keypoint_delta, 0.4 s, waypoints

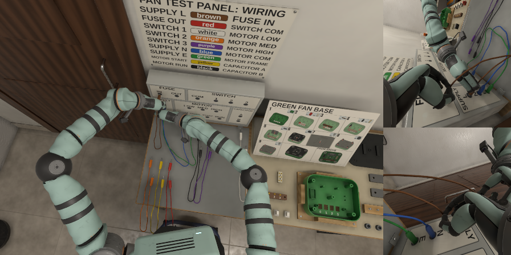R -137 1004 451, -36 75 55, -86 -50 12, 0, tips 15 33 92, 17 43 93, 6 37 62. L -138 917 450, 7 87 49, -99 0 14, 0, tips 15 -33 92, 16 -44 93, 5 -37 63. Base. Camera 1146, 0 93 36, 100 0 0

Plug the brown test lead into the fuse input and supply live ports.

R501501509t502521484i503481484m500500496 L501502509t504479484i505519484m500500496 B500500500
